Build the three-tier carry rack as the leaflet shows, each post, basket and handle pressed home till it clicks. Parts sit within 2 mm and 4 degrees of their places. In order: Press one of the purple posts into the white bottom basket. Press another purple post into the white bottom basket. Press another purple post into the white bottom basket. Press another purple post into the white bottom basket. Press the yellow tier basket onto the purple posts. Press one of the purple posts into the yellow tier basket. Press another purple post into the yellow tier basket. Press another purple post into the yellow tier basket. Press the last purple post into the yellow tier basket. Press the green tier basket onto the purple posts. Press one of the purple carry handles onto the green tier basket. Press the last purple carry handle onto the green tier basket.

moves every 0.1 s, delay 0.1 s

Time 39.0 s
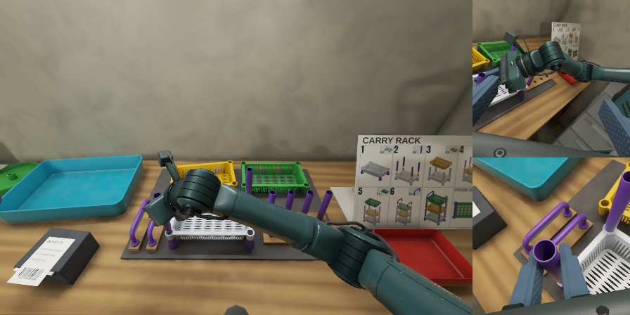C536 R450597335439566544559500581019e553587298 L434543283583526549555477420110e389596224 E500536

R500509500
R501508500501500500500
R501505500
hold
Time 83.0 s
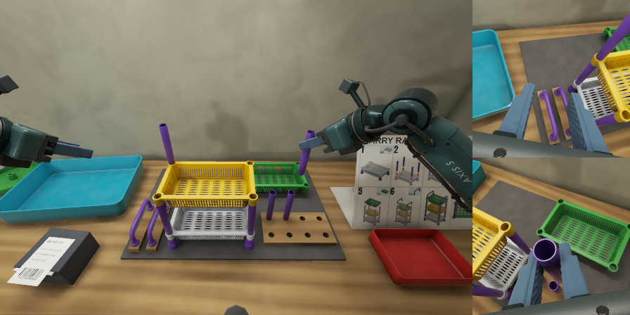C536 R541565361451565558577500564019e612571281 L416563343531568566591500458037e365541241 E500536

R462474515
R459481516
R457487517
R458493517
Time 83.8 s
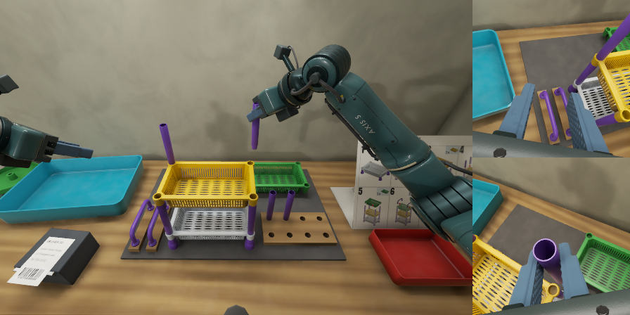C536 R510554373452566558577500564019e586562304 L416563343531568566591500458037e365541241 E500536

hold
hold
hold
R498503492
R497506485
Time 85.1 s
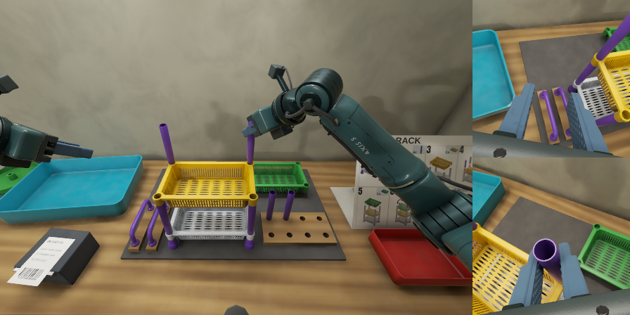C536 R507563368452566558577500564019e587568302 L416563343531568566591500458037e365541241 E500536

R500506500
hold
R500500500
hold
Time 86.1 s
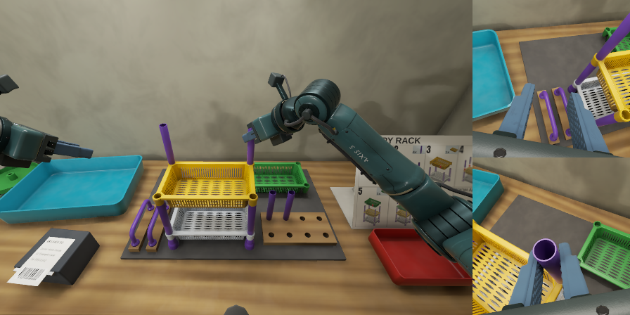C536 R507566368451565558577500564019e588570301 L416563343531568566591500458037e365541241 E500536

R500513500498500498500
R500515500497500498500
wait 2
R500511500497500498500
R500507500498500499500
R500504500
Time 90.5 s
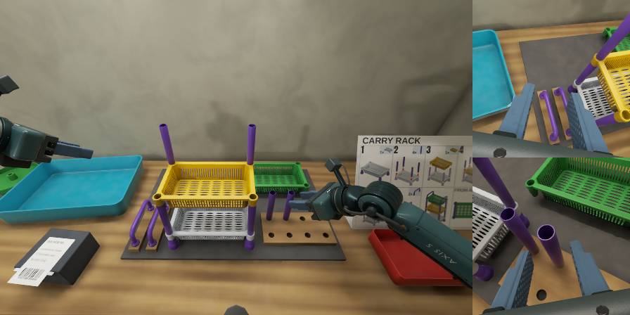C536 R543609351451564559577500564042e616585261 L416564343531568566591500458037e365541241 E500536

hold
R498503503
R495507507
R491511510
R490513511
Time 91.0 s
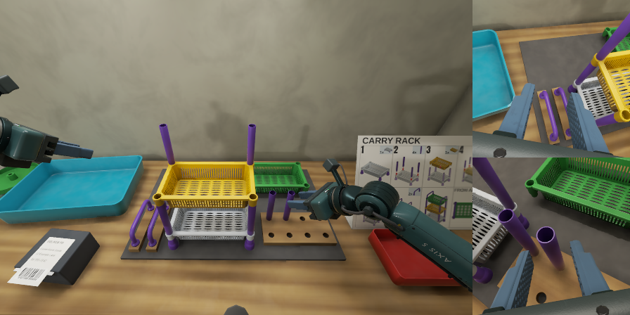C536 R542610353451564559577500564042e615586262 L416564343531568566591500458037e365541241 E500536

R492511510
R495507507
R497504503
hold
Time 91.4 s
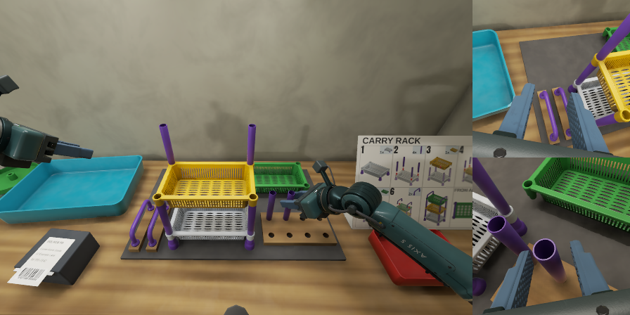C536 R538615357451564559577500564042e610589265 L416564343531568566591500458037e365541241 E500536

hold
R500500500500500500468
hold
hold
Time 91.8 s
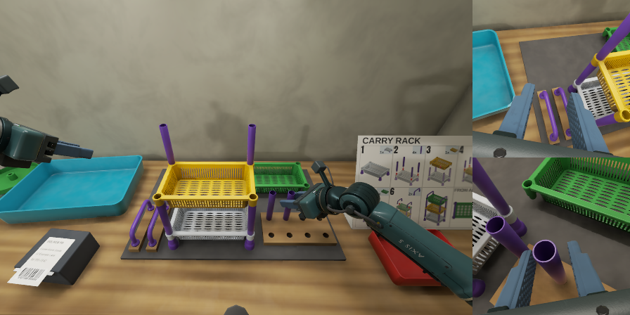C536 R538615357451564559577500564037e610590265 L416564343531568566591500458037e365541241 E500536

hold
hold
hold
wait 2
R500491500
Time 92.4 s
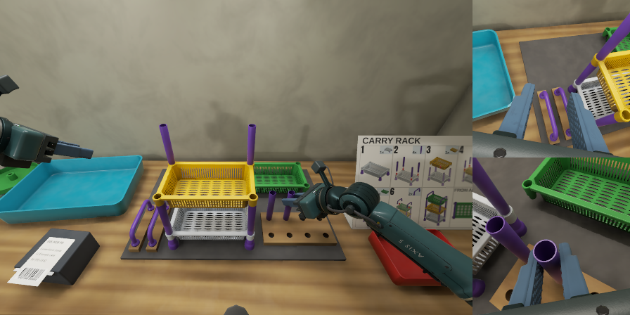C536 R538615357451564559577500564019e610590265 L416564343531568566591500458037e365541241 E500536

R500480500
R500467500
R500458500
R500451501
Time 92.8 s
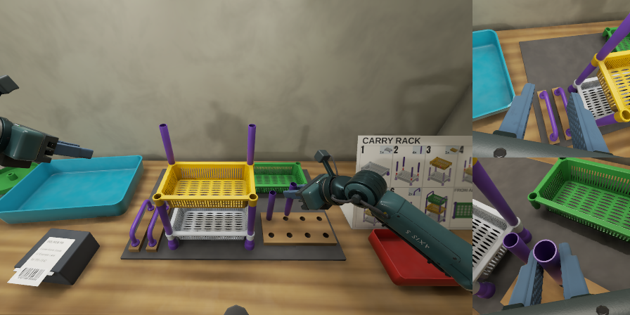C536 R538607357451564559577500564019e611587267 L416564343531568566591500458037e365541241 E500536

R499449500
R495448499
R491448499499499500500
R485450498499498500500
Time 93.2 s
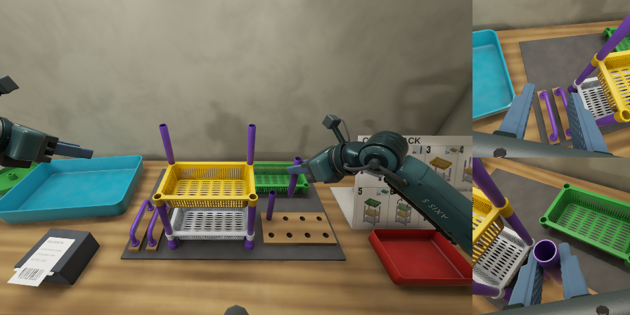C536 R537584357451564559577500564019e611580275 L416564343531568566591500458037e365541241 E500536

R478452497500498500500
R470458495500498500500
R463465494500497500500
R456473493500496500500
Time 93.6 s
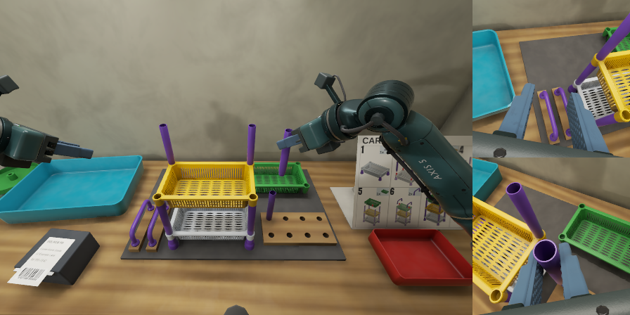C536 R525561355450565557575500566019e604572288 L416564343531568566591500458037e365541241 E500536

R452480492500496501500
R450487491500496501500
R448492491500496500500
R447496491501496500500
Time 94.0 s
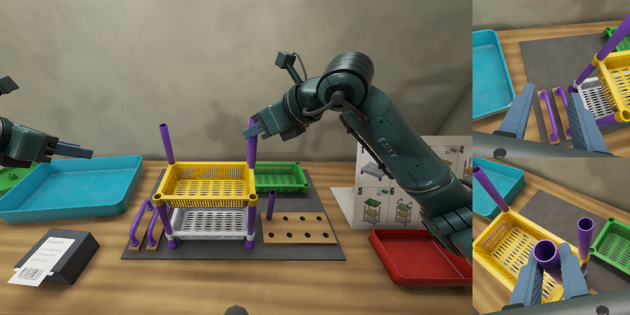C536 R504554351446565553570500571019e590567301 L416564343531568566591500458037e365541241 E500536

R447499491500496500500
R448500490500495500500
R448500490500495500500
R447500491500496501500
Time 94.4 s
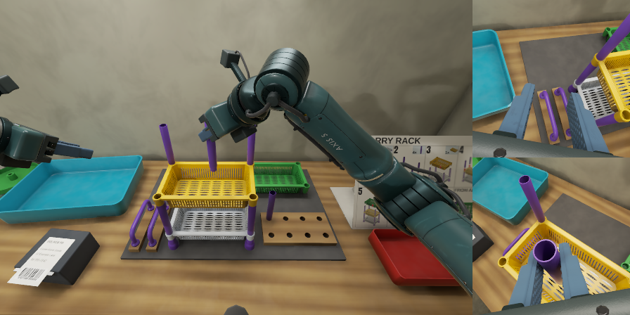C536 R483553347443565550566500575019e573564308 L416564343531568566591500458037e365541241 E500536

R447500491500496501500
R450500491500496500500
R455500491501496500500e463496500
R467503493501497501500e473501498
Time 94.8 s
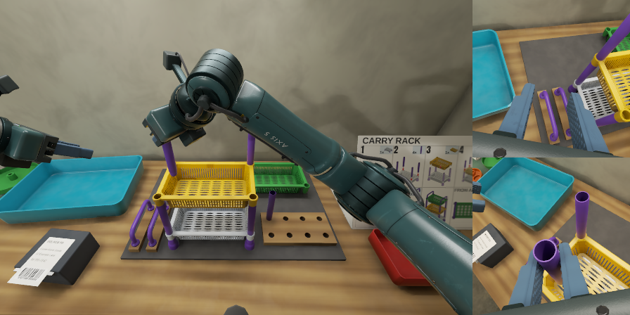C536 R457553343440566546561500580019e555560311 L416564343531568566591500458037e365541241 E500536

R481507497e487502498
R493505499
hold
R500500500499499500500
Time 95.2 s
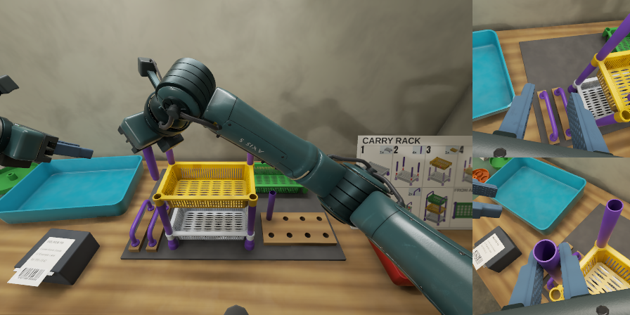C536 R450555341439565545559500581019e547560310 L416564343531568566591500458037e365541241 E500536

hold
R500500500500500500500
R501500499
R501504493
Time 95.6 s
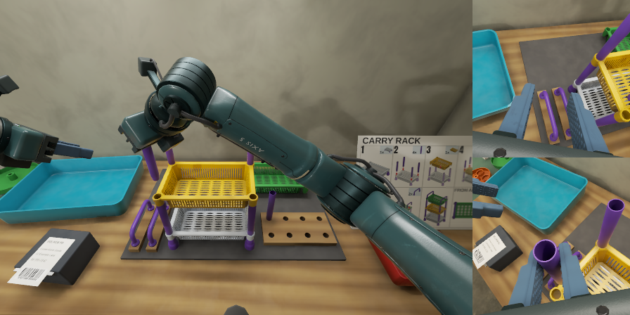C536 R450555341438565544559500581019e547560310 L416564343531568566591500458037e365541241 E500536

R501508487501500500500
R501509486
R501509489
R501509494
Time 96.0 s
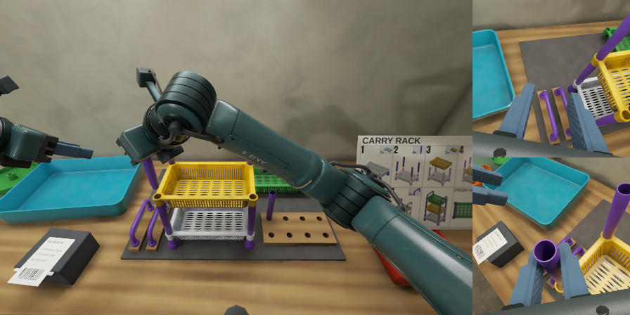C536 R450558336438564545559499581019e548563309 L416564343531568566591500458037e365541241 E500536

R500509498
R500509500
R500509500
R500509500
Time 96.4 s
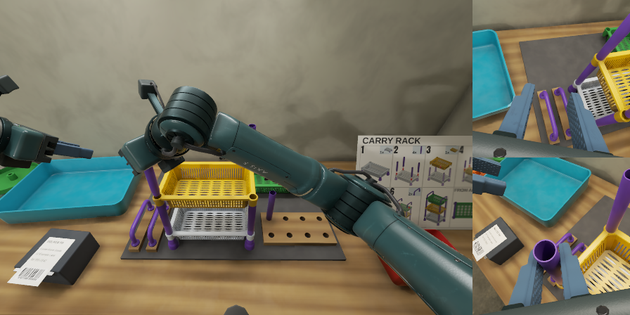C536 R450562335438565545559500581019e549565309 L416564343531568566591500458037e365541241 E500536

R500508500
R500505500
hold
hold
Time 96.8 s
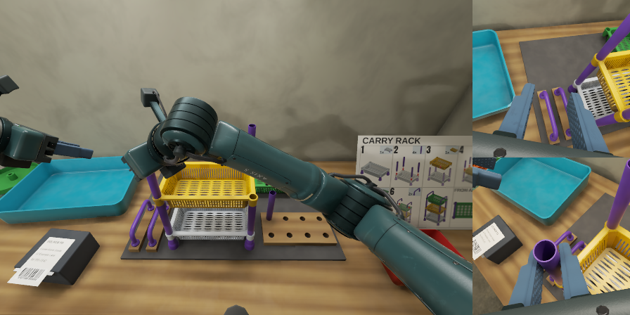C536 R450565335438565545559499581019e550567308 L416564343531568566591500458037e365541241 E500536

hold
R500504500500500499500
R500508500
R500509500499500499500
R501510500
